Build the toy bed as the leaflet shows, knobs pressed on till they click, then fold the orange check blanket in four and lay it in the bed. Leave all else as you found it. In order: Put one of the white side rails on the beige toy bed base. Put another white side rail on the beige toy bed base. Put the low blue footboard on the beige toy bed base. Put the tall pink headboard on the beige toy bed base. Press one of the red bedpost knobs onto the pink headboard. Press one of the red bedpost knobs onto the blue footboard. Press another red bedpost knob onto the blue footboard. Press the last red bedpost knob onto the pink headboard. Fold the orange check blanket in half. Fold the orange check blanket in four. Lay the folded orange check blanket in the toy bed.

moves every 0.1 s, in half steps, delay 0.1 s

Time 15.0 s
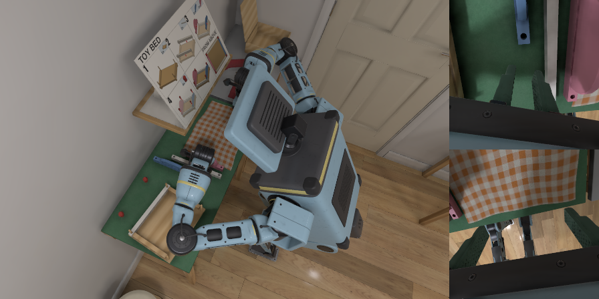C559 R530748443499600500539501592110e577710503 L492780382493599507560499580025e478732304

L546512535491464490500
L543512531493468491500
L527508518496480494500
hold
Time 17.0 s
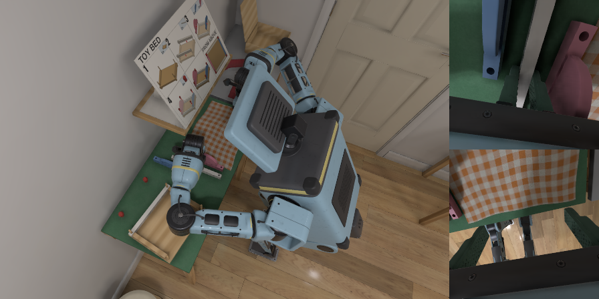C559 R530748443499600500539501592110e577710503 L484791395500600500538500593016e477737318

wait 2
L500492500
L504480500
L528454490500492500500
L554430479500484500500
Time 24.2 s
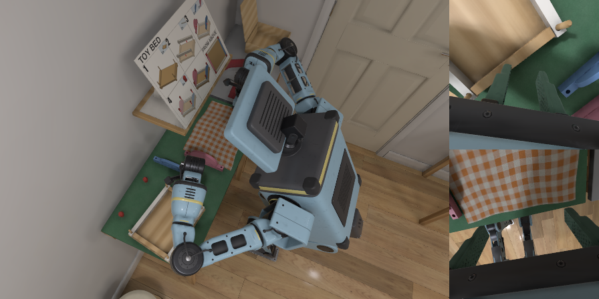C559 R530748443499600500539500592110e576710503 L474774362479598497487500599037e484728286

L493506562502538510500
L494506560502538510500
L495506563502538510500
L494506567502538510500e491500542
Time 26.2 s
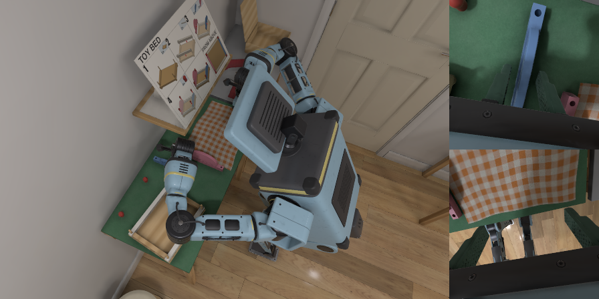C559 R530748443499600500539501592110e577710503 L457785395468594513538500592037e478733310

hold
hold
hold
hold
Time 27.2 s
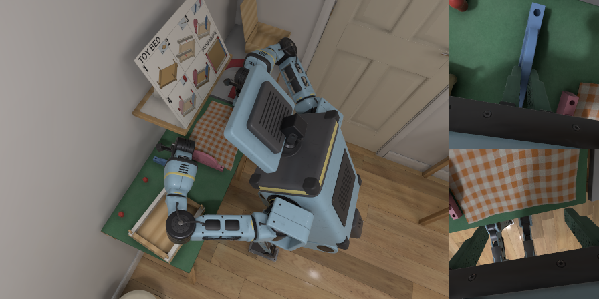C559 R530748443499600500539501592110e577710503 L458783395468594513538500592011e478732310

L569484451
L579474440500504500500
L572458442500506500500e513476445
L552434453501508498500e515462454
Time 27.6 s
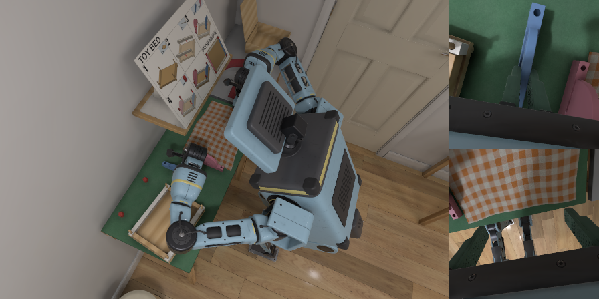C559 R530748443499600500539501592110e577710503 L471779385468594514541500591011e479731301

L534414460499510497500e517456459
L513412453498510499500
L494424441500510500500
L481454421501508498500
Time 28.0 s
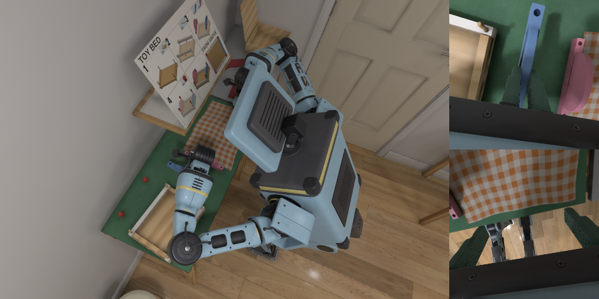C559 R530748443499600500539501592110e577710503 L476760373470594517548500588011e484723287

L477484406500506500500
L475506399500504500500
L477514406498502499500
L485510442
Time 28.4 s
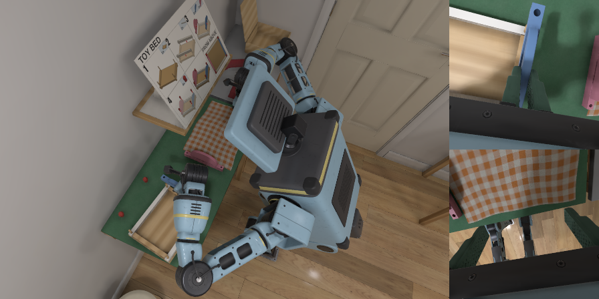C559 R530748443499600500539501592110e577710503 L471759352471594518551499586011e494728267

hold
L500500500
hold
L503502503
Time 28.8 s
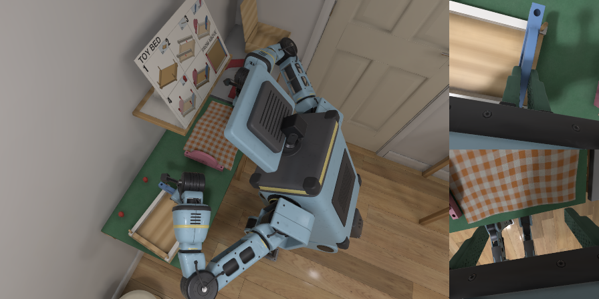C559 R530748443499600500539501592110e577710503 L471760350471594517551500586011e495728266

L513504521e491492511
L522508535e484488523
L517510527
L507512509
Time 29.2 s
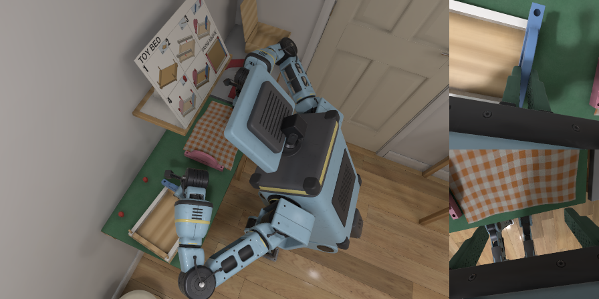C559 R530748443499600500539501592110e577710503 L474762355471594517551500586011e493727269

L497508501502502501500
L496506500
L497504503500500500500
L497504503
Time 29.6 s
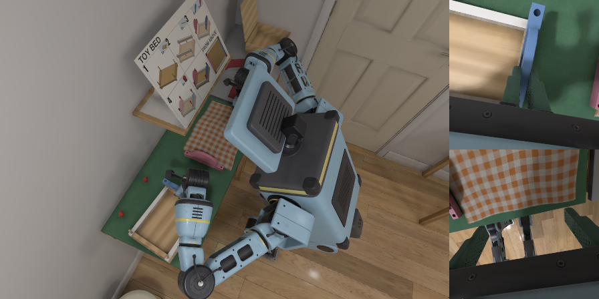C559 R530748443499600500539501592110e577710503 L473763355471594518551500586011e493728269

L497510501
L500514500
L500514500
hold
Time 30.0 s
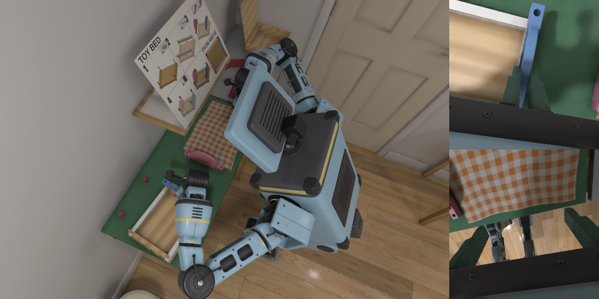C559 R530748443499600500539501592110e577710503 L473765355471594517551500586011e492729269

hold
hold
L500516500
L500532500
L500534500
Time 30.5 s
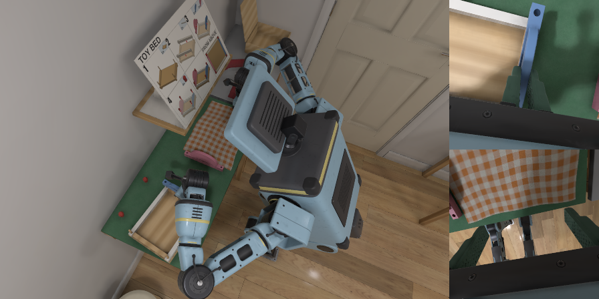C559 R530748443499600500539501592110e577710503 L473766355471594517551500586011e493729269

L500524500
L502512501
hold
hold
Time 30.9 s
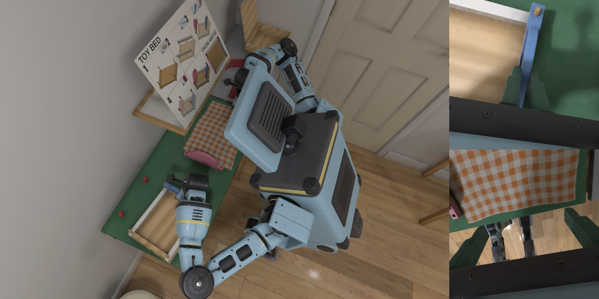C559 R530748443499600500539501592110e577710503 L473772355470594518551500586011e493732268

L500502500500500500521
hold
hold
hold
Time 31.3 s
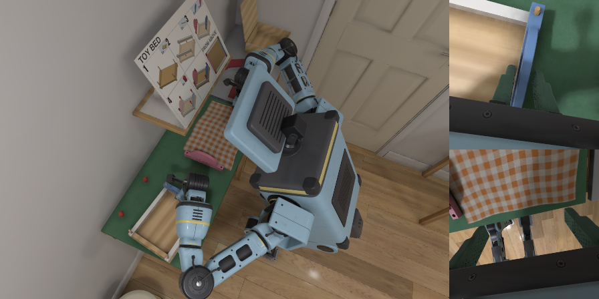C559 R530748443499600500539501592110e577710503 L473772355470594518551500586032e493732268

L500486500
L500462500
L511442505499498497506
L531432509496494494500e491460522
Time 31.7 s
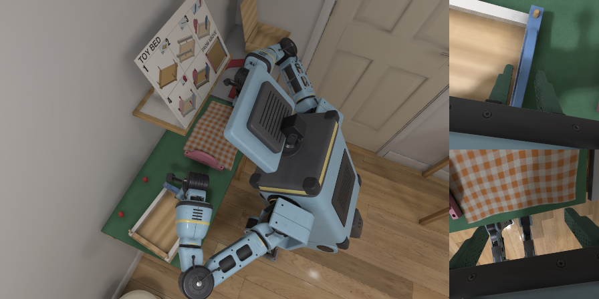C559 R530748443499600500539501592110e577710503 L474767355471594518551500586032e492729270

L546448526496492494500e483456541
L552484552496494494500
L556512569496494494500
L556520573498494495500
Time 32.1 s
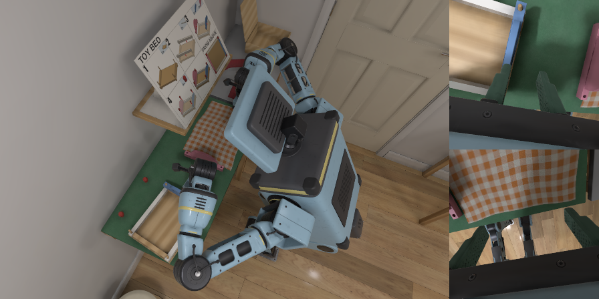C559 R530748443499600500539501592110e577710503 L482758361473595514547500588038e488723278

L558518574498494495500
L558518572499496493500e477482595
L558516572499496493500e486478596
L558516572500496496500
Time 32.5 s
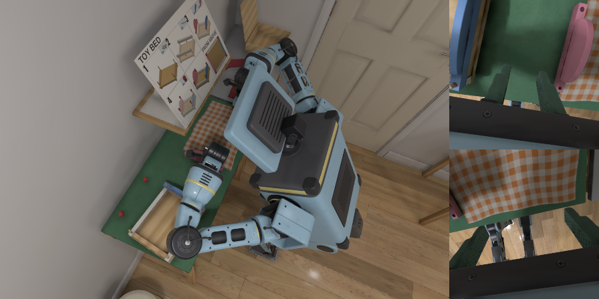C559 R530748443499600500539500592110e577710503 L494763377477597511543500590038e482719298

L560516573500496496500
L560516573498494495500
L546512556
L521506526
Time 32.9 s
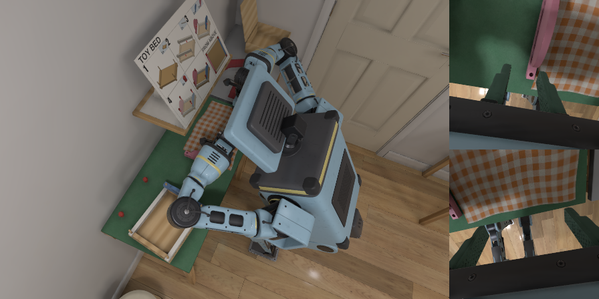C559 R530748443499600500539500592110e577710503 L509766394480598508539501592038e481716324

hold
L498500499
hold
L482508507
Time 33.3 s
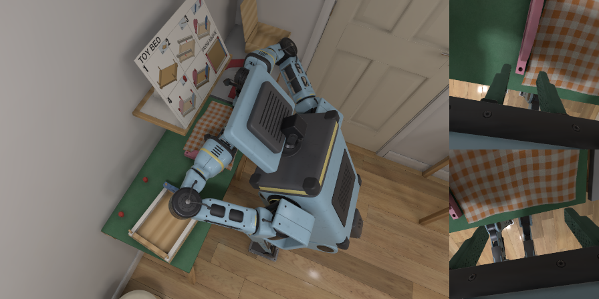C559 R530748443499600500539501592110e577710503 L510767396480598508539500592038e481717325

L451526518
L432540523
L432544523e493530497
L446542521500500500500e496524500
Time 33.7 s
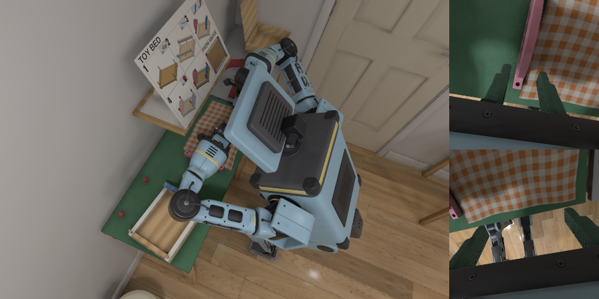C559 R530748443499600500539501592110e577710503 L502772399481598508539500592038e480721324

L458542517e497522503
L474532511
L490516504
hold
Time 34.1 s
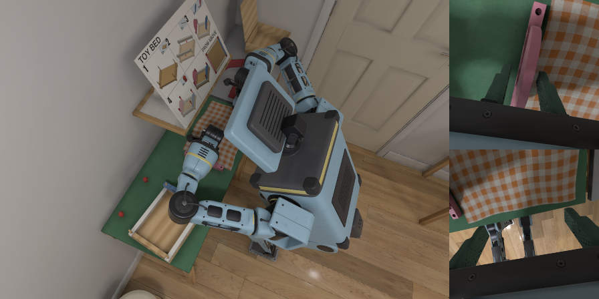C559 R530748443499600500539501592110e577710503 L492780403481598508539500592038e479726324

hold
L500498500500500500462
hold
L500500500
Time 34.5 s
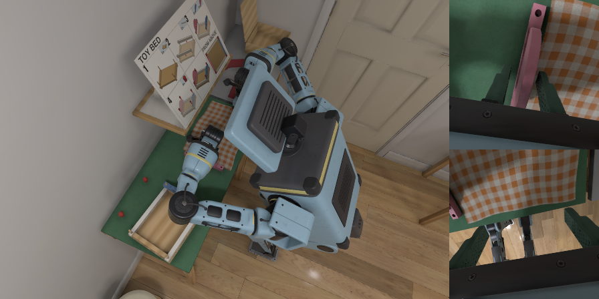C559 R530748443499600500539501592110e577710503 L492781403481598508539500592030e479726324

hold
hold
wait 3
L500492500
L498482495
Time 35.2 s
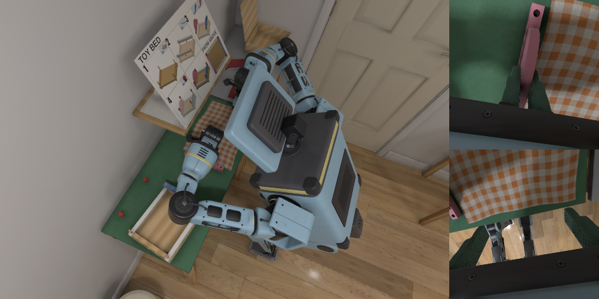C559 R530748443499600500539501592110e577710503 L492781403481598508539500592012e479726324

L483466469500502500500
L469452439
L463446424500504500500
L462446421500504500500
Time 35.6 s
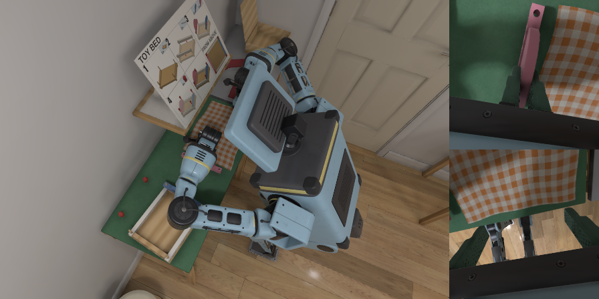C559 R530748443499600500539501592110e577710503 L488774396481598508540500592012e479724317

L462448421e514482415
L461446423500502500500e518484421
L461448423500504500500e522486422
L462450421500504500500
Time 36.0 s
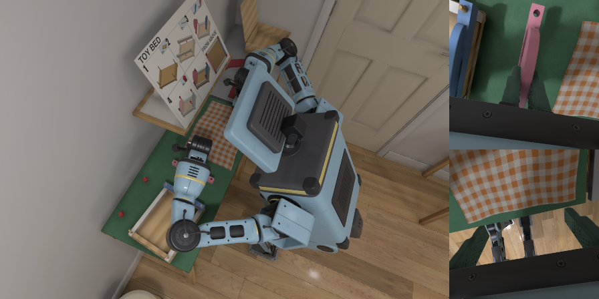C559 R530748443499600500539501592110e577710503 L480762379481598509543500591012e481721298

L459456418
L457464417498502499500
L456472414498504499500
L454482413
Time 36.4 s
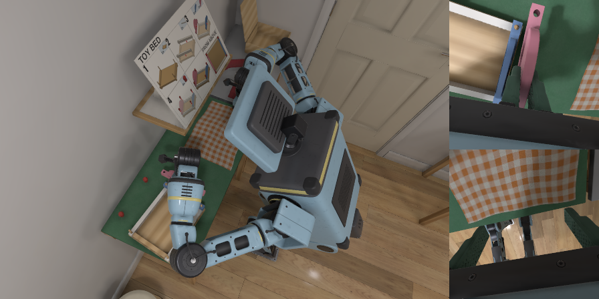C559 R530748443499600500539501592110e577710503 L470752359482598510545500589012e489721278

L453492411499502502500e535512439
L453498411
L453502411500502500500
L453504411
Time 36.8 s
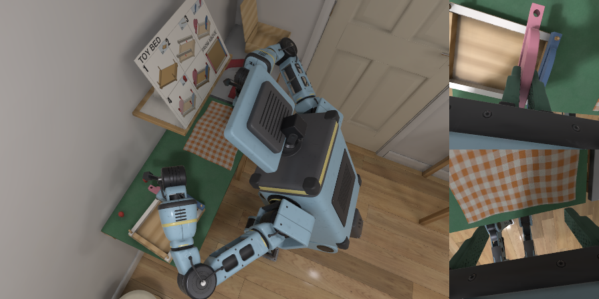C559 R530748443499600500539501592110e577710503 L460750340482598510547500588012e496725265

L456508410500502500500
L456510410499502502500
L457512410499504502500
L458514409
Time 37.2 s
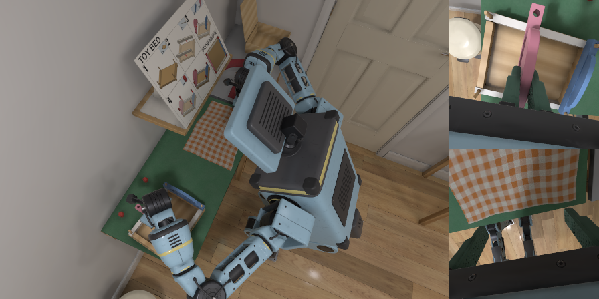C559 R530748443499600500539501592110e577710503 L451752323482598511548499588012e502729258

L458516409498504499500e528508475
L462516415498504499500
L478510449
L493504482
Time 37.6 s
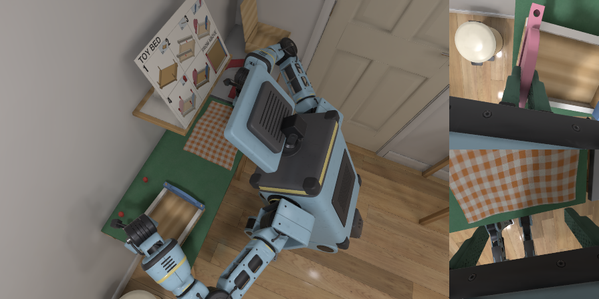C559 R530748443499600500539501592110e577710503 L442755304483598511551500586012e507731252

hold
hold
hold
hold
L509504521
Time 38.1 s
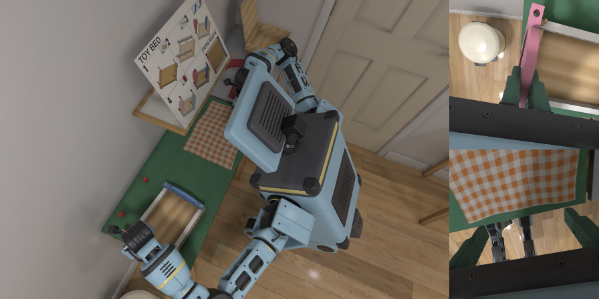C559 R530748443499600500539501592110e577710503 L441756301482598510551500586012e508732252

L516508535
L513510527
L504512510
L502518501
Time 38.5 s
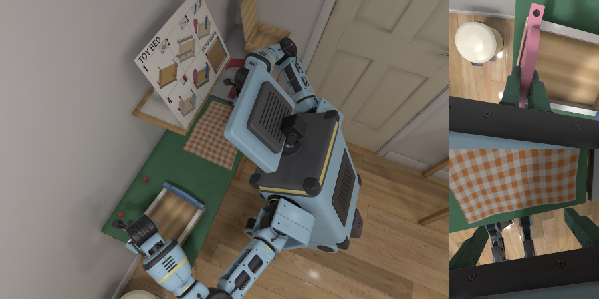C559 R530748443499600500539501592110e577710503 L443757306482598510551500586012e507732252

L501522498502500501500
L498518499
hold
hold
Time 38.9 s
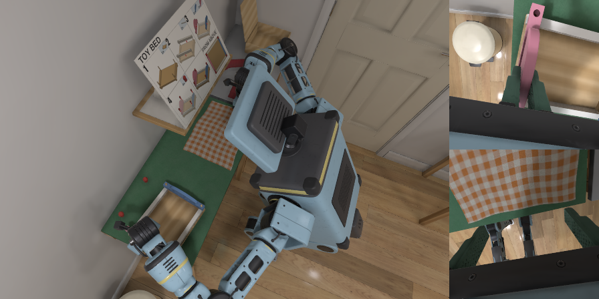C559 R530748443499600500539501592110e577710503 L443761306482598511551500586012e508733251

L499498502
L499500502
L499514502
L499530502
L498532499
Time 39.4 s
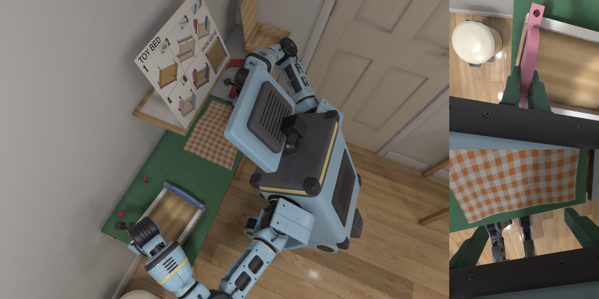C559 R530748443499600500539501592110e577710503 L444764306482598511551500586012e509734251

L498526499
hold
L499504502
hold
hold
